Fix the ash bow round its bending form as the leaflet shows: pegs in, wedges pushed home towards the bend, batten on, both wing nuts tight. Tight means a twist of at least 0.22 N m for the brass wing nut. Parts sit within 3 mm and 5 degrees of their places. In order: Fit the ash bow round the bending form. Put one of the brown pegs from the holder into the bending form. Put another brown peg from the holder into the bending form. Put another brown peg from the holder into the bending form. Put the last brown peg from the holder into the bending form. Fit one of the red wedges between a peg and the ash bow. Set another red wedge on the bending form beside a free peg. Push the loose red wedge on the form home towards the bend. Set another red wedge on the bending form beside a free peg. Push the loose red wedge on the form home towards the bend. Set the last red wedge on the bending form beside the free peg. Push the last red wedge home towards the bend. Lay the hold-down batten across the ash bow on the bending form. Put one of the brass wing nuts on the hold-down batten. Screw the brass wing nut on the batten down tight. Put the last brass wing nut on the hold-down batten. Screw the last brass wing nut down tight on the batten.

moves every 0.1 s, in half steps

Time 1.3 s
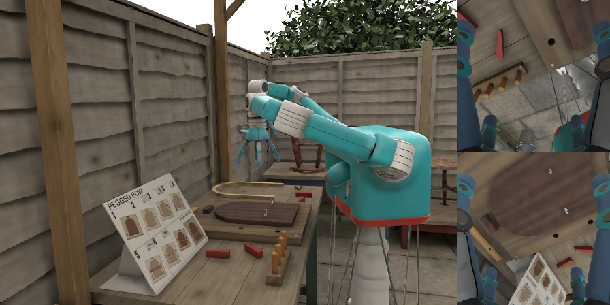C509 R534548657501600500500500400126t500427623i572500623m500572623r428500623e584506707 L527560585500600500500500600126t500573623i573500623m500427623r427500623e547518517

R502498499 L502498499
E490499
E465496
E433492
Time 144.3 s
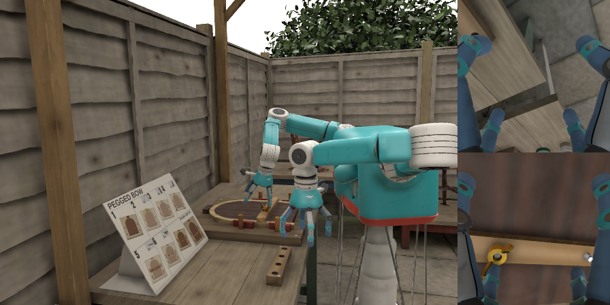C509 R528609627478594526575500566126t500427623i572500623m500573623r431500624e557531679 L550592485500600500600500498102t500558623i557500623m500442623r442500623e608530442

R462496478500490500500r491500497
R458496495498492501500
R459498510498492501500
R471498515499494503500
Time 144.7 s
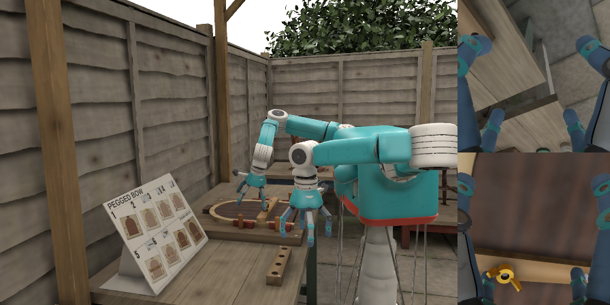C509 R520609627476594524570500571126t500427623i572500623m500573623r421500621e556532677 L550592485500600500600500498102t500558623i557500623m500442623r442500623e608530442

R487498510501498502500r504500501
Rr506500502
Rr507500503
Rr507500503
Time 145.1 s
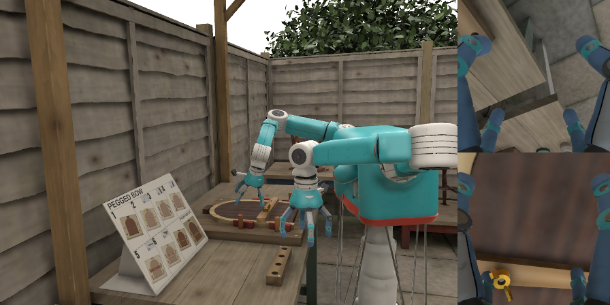C509 R519610627476594524570500571126t500427623i572500623m500573623r422500621e556532677 L550592485500600500600500498102t500558623i557500623m500442623r442500623e608530442

Rr508500503
Rr509500503
Rr509500504
hold
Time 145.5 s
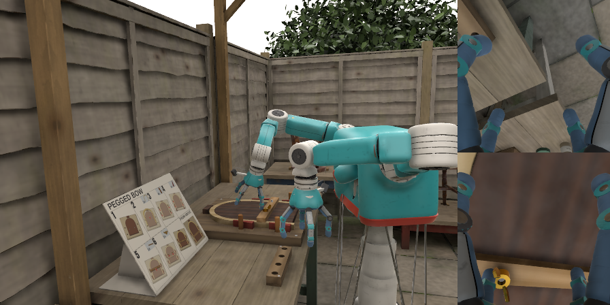C509 R519610627476594524570500571126t500427623i572500623m500573623r426500622e556532677 L550592485500600500600500498102t500558623i557500623m500442623r442500623e608530442

Rr507500503
Rr507500503
hold
hold
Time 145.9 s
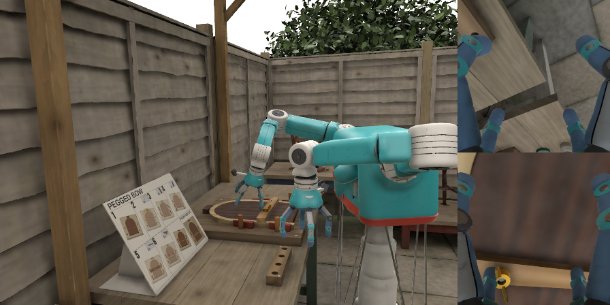C509 R519609627476594524570500571126t500427623i572500623m500573623r428500624e556532677 L550592485500600500600500498102t500558623i557500623m500442623r442500623e608530442

hold
hold
R499498503500498500500
R495496515500496500500
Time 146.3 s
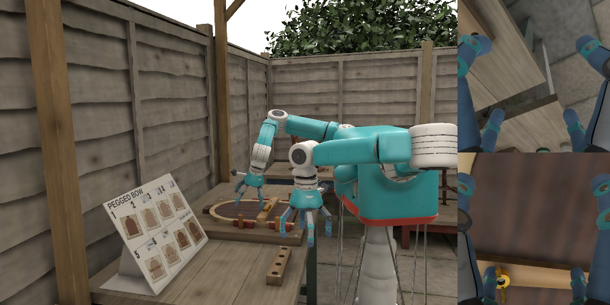C509 R519609628476594524570500572126t500427623i572500623m500573623r428500624e556532677 L550592485500600500600500498102t500558623i557500623m500442623r442500623e608530442

R493496527500492500500r504500501
R503498533500490500500
R516498530500490500500
R527498519501490502500r502500501e512486521
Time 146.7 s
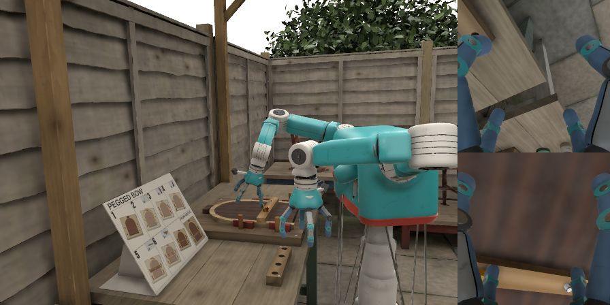C509 R520609634474594522565500576126t500427623i572500623m500573623r432500625e558532683 L549592485500600500600500498102t500558623i557500623m500442623r442500623e608530442

R535498507501490502500r499500500e510484513
R534498491500490500500e504494507
R532498479500490500500r496500499
R525498467500488500500r494500498
